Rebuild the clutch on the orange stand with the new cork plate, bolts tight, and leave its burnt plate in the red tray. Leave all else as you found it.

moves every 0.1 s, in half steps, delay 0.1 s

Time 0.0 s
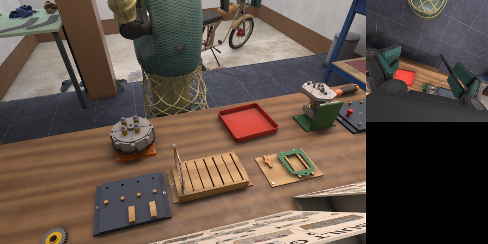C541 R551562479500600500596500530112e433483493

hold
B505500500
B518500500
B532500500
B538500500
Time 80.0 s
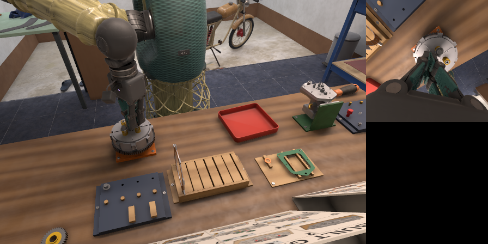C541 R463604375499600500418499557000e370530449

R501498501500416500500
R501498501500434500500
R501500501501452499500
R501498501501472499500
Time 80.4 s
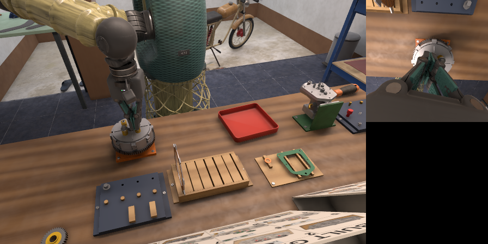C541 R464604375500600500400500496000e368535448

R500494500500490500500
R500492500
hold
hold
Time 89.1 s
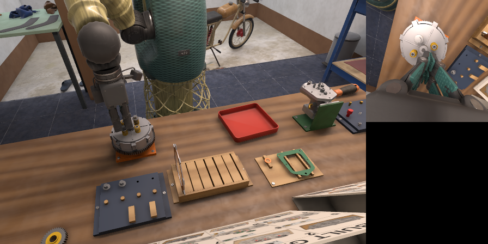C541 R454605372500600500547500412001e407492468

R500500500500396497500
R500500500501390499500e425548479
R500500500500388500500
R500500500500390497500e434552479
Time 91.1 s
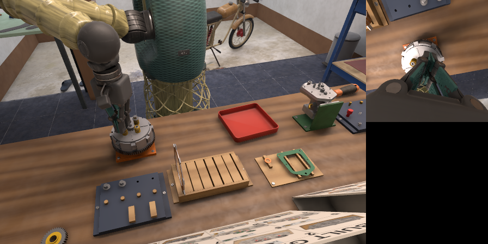C541 R454605372500600500402500521000e364534451

R501500501501452499500
R501500501501472499500
R501500501500488500510
R501500501500498500509
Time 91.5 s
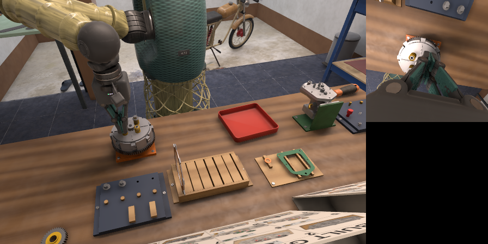C541 R454605372500600500401500484000e363538450

hold
hold
hold
R500492500500524500500
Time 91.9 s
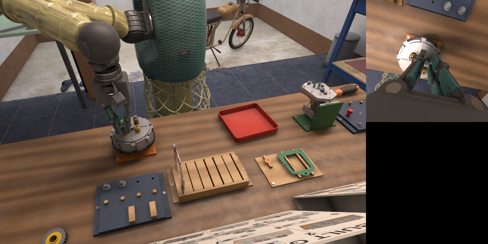C541 R455605373500600500401500483015e363538450

R500484500500556500500e506484506
R503484500500582500500e507480507
R503492503500598500500e511474509
R501498501501604501500e513470510
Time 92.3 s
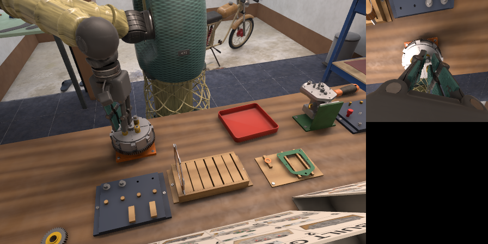C541 R455603372500600500404500529015e364535451

R501498501501606501500
R501500501499608501500e517468511
R501498501499606501500
R500498500500606500500
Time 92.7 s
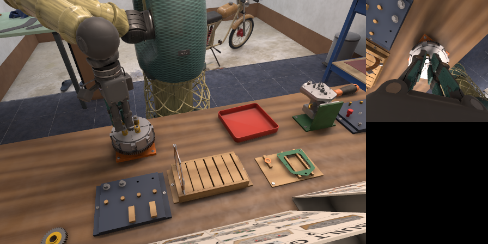C541 R455603373500600500454500589015e367528454

R500498500500608500500e521464513
R501498501500606500500
R501500501501608501500e527462513
R501498501501610501500
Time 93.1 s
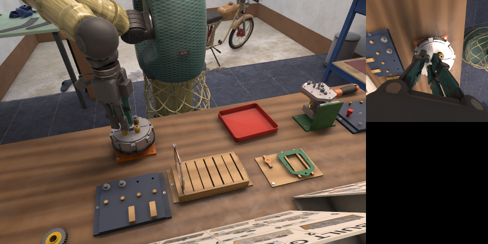C541 R454603372500600500533500595015e371520457

R501498499500612500500e537456517
R501498501499612501500
R500498503501612501500e544454518
R501498501501610501500
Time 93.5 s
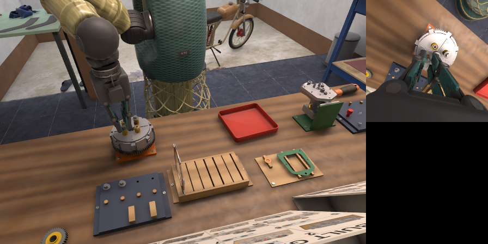C541 R454603373500600500592500538015e380510460

R499498499500610500500e554454520
R500498500500612500500e558454521
R501498501500612500500e564454521
R501498501500610503500e571454520
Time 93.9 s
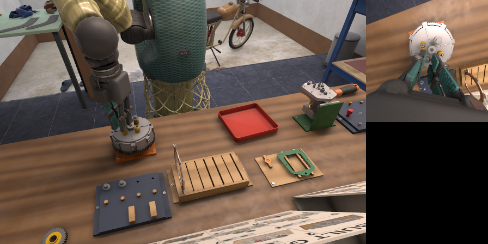C541 R454603372501600500590500457015e391500465

R501500501501612501500
R500498500500612500500e581460521
R500498500500612500500
R500502500501606501500e585472517
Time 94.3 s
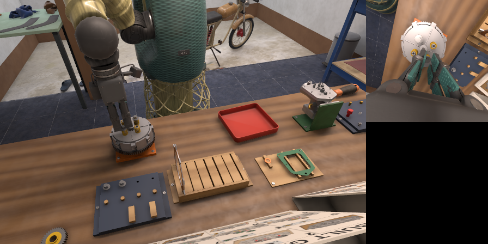C541 R454603373500600500527500404015e407490469

R500510500500594503500
R500514500499570501500e559490506
R501510501500536500500
R500502500500510500485
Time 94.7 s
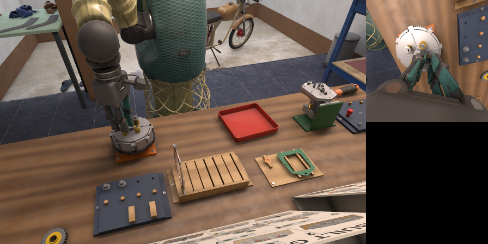C541 R454605373500600500467500406015e424486472

hold
hold
hold
hold
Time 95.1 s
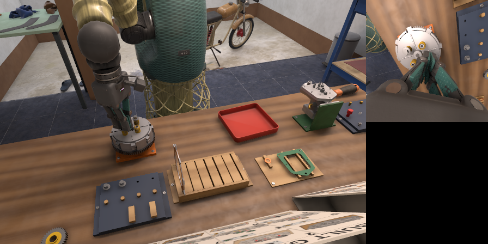C541 R454605373500600500465500406001e425486472

hold
R500498500500484500500
R500498500500464500500
R500498500500444500500
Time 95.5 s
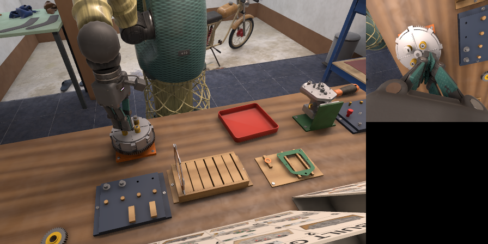C541 R454605373500600500473500404001e424486472

R500498500500428500500e435518489
R501498501499408499500
R500500500500394497500e410534480
R501500501501386499500
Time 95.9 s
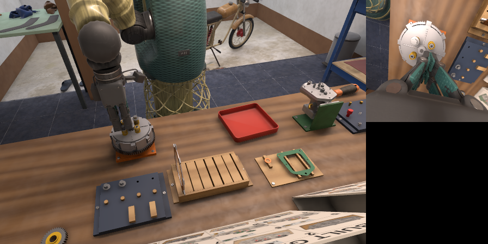C541 R454605373499600500533500406001e412490469

R501500501501386499500e414546476
R501500501501386499500
R500500500500384497500e422552476
R501500501501384499500
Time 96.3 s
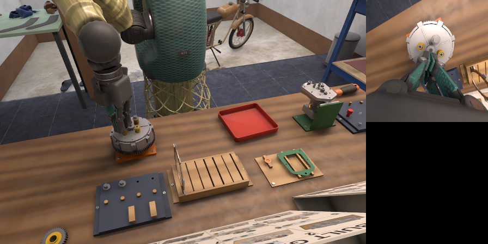C541 R454605373499600500593501464000e394499465

R501500501501384499500e438554477
R501500501500384500500
R501500501500384497500e446554480
R501500501500388497500
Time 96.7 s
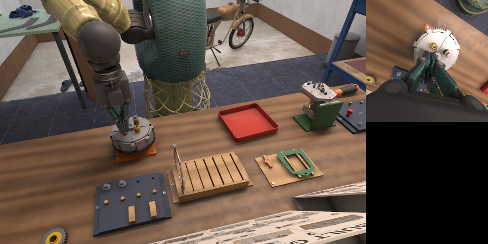C541 R454605373499600500587501548000e381509460

R501500501501390499500e459550482
R501500501500390500500
R501500501499390499500
R501498501500394497500e472542486
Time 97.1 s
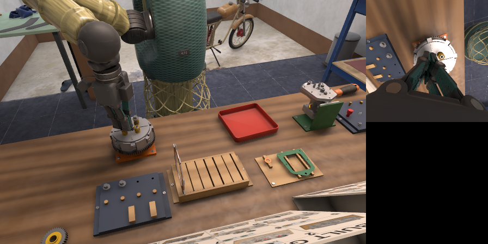C541 R454605373499600500522500597000e372520456

R503500500501394499500
R503500500501394499500e477540486
R501498501499396499500
R501498501499394499500
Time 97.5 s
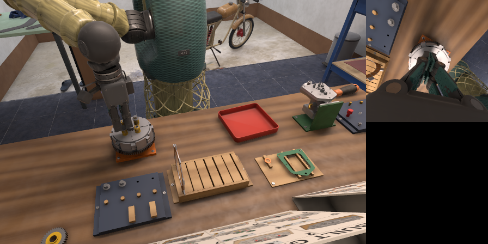C541 R454605372499600500446499584000e367528453

R501498501501394499500e484532490
R501498501501400499500
R501498501501408499500
R501498501499422499500e490524493
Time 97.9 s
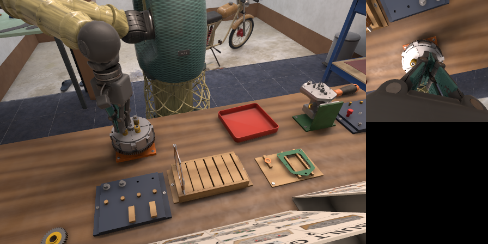C541 R454605372500600500403500523000e364534451

R501498501500442500500
R501500501501460499500
R501500501500480500500
R501498501500494500510
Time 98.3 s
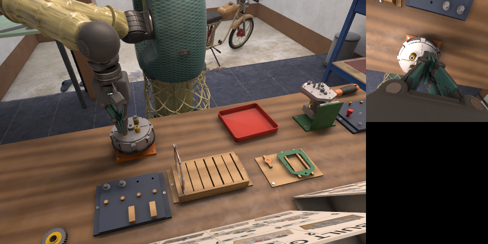C541 R455605372500600500401500484000e363538450

R501500501500500500509
hold
hold
R500496500500510500500
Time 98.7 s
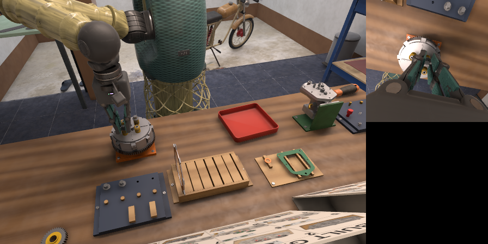C541 R455605373500600500401500483015e362538450

R500488500500540500500
R501482501500570500500e507480507
R503486503500592500500e510476507
R501496501501602501500e511472509
